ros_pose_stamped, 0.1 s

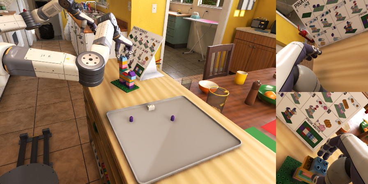R 664 -236 171, 0 2 -100, 100 -10 0, 40, tips 15 19 124, 23 74 125, 6 74 125, -10 42 63, -22 40 56. L 624 32 248, 0 0 -100, -100 0 0, 96, tips 15 12 123, 21 -106 124, 4 -106 125, -13 -107 122, -28 -104 102. Camera 29 -944 495, 64 59 -50, 69 -72 4
right_pose: {position: {x: 0.6642, y: -0.2357, z: 0.1713}, orientation: {x: -0.741, y: -0.671, z: -0.009, w: 0.008}}
right_gripper: {position: 0.0402}
right_thumb: {thumb_x: 0.0150, thumb_y: 0.0190, thumb_z: 0.1241}
right_index: {index_x: 0.0233, index_y: 0.0742, index_z: 0.1253}
right_middle: {middle_x: 0.0063, middle_y: 0.0743, middle_z: 0.1251}
right_ring: {ring_x: -0.0102, ring_y: 0.0419, ring_z: 0.0633}
right_little: {little_x: -0.0221, little_y: 0.0395, little_z: 0.0565}
left_pose: {position: {x: 0.6242, y: 0.0318, z: 0.2479}, orientation: {x: 0.708, y: -0.707, z: 0.000, w: 0.000}}
left_gripper: {position: 0.0960}
left_thumb: {thumb_x: 0.0151, thumb_y: 0.0120, thumb_z: 0.1231}
left_index: {index_x: 0.0211, index_y: -0.1057, index_z: 0.1242}
left_middle: {middle_x: 0.0040, middle_y: -0.1062, middle_z: 0.1253}
left_ring: {ring_x: -0.0125, ring_y: -0.1069, ring_z: 0.1216}
left_little: {little_x: -0.0281, little_y: -0.1044, little_z: 0.1022}

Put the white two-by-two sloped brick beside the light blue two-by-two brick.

right_pose: {position: {x: 0.6642, y: -0.2357, z: 0.1883}, orientation: {x: -0.742, y: -0.671, z: -0.009, w: 0.008}}
right_thumb: {thumb_x: 0.0153, thumb_y: 0.0187, thumb_z: 0.1241}
right_index: {index_x: 0.0234, index_y: 0.0741, index_z: 0.1252}
right_middle: {middle_x: 0.0071, middle_y: 0.0747, middle_z: 0.1251}
right_ring: {ring_x: -0.0097, ring_y: 0.0410, ring_z: 0.0640}
right_little: {little_x: -0.0218, little_y: 0.0395, little_z: 0.0580}
left_pose: {position: {x: 0.6242, y: 0.0319, z: 0.2478}, orientation: {x: 0.708, y: -0.707, z: 0.000, w: 0.000}}
